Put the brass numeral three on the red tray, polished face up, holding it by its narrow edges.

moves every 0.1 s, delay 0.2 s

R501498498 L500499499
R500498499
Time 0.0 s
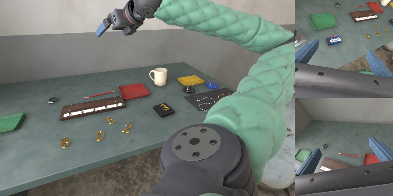C532 R463519398432546557566505575110e622528370 L353548282529556578596487473110e342607151

R500497500501500501500
R499495502502500503500 L501498498
R499492503503500504500e498499501
R498490505504500506500e500498499
R498488507505500508500e502498497
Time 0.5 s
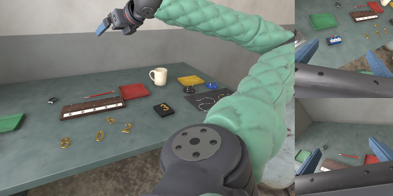C532 R463518399431544558566505575110e622528370 L353548282529556578596487473110e342607151

R498486508507499509500e503498496
R498484507508498510500e504498495
R498483506508497511500e505499494
R498483505509496511500e505498493
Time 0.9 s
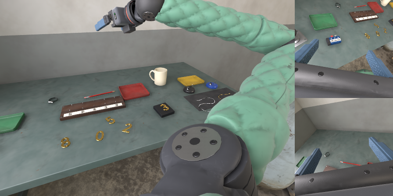C532 R462514402427533560565506576110e624527367 L353548282529556578596487473110e342607151

R499483503510495511500e506498492 L500499499
R500484499511493510500e507498490
R501486495512491509500e507498489
R501490492512489507500e507498489
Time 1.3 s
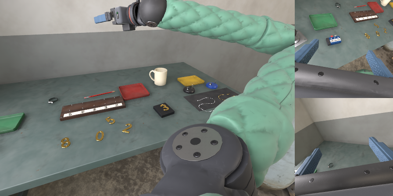C532 R461508405420513559560506580110e628525362 L353548282529556578596487473110e342607151

R502496488511487505500e509499488
R503502484510485503500e509500487
R505508482510485500500e509499486
R507516479509484497500e509498485
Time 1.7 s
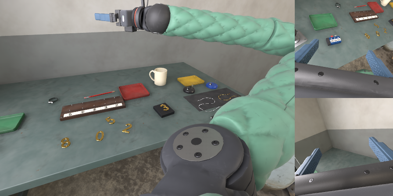C532 R461504402411495546546498589110e633524355 L353548282529556578596487473110e342607151

R509524477508483493500
R512532477507483490500e509498484
R516540478506484487500e508500484
R519546479504485484500e509498483
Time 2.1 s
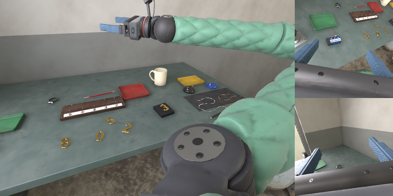C532 R463511394403495524524484596110e638524347 L353548282529556578596487473110e342607151

R523551481502486482500e508496483
R527553484501488480500e507496484
R532556486501489478500e507497484
R536556488500491477500e506497485
